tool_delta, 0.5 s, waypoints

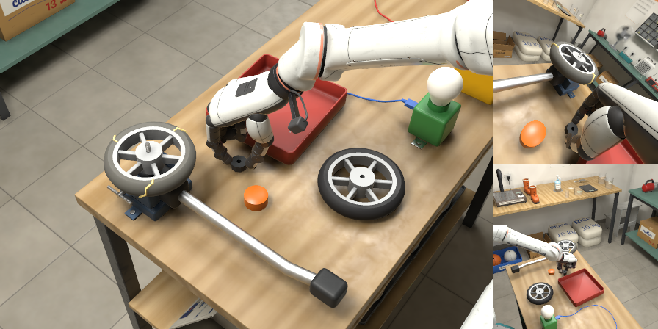R -27 852 744, 0 100 -1, -98 1 22, 12, tips 22 43 176, 22 89 178, 10 64 89, -14 61 80, -31 59 72. Camera 878, -1 76 65, 100 1 0

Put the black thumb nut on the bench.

R500500508500500500488t502515496i503483495m500499500r500500500l501500501
